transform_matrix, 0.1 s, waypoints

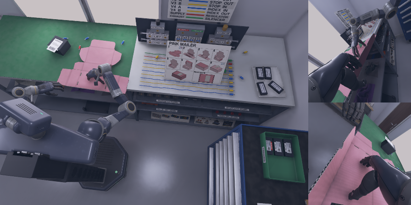R 532 -35 865, 2 3 -100, 20 98 3, 96, tips 15 -12 122, 21 106 124, 4 107 125, -13 107 121, -28 105 102. L 389 184 919, 20 -30 -93, -54 76 -36, 43, tips 15 -19 124, 21 -76 125, 4 -77 126, -12 -77 122, -28 -77 110. Base. Camera -122 -560 2140, 38 5 -92, 11 -99 -1
right matrix: -0.979 0.201 0.021 0.532 0.202 0.979 0.026 -0.035 -0.015 0.030 -0.999 0.865; gripper: 0.096; thumb: 0.015 -0.012 0.122; index: 0.021 0.106 0.124; middle: 0.004 0.107 0.125; ring: -0.013 0.107 0.121; little: -0.028 0.105 0.102
left matrix: -0.821 -0.536 0.199 0.389 -0.571 0.762 -0.304 0.184 0.012 -0.363 -0.932 0.919; gripper: 0.043; thumb: 0.015 -0.019 0.124; index: 0.021 -0.076 0.125; middle: 0.004 -0.077 0.126; ring: -0.012 -0.077 0.122; little: -0.028 -0.077 0.110
base: 0.000 0.000 0.000

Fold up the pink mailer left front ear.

right matrix: -0.983 0.184 0.000 0.531 0.184 0.983 -0.003 -0.033 0.000 -0.003 -1.000 0.849; thumb: 0.011 -0.008 0.123; index: 0.021 0.107 0.124; middle: 0.006 0.108 0.126
left matrix: -0.801 -0.573 0.174 0.363 -0.599 0.762 -0.244 0.191 0.007 -0.300 -0.954 0.901; gripper: 0.054; thumb: 0.015 -0.010 0.124; index: 0.021 -0.084 0.125; middle: 0.004 -0.084 0.126; ring: -0.012 -0.085 0.122; little: -0.028 -0.087 0.110
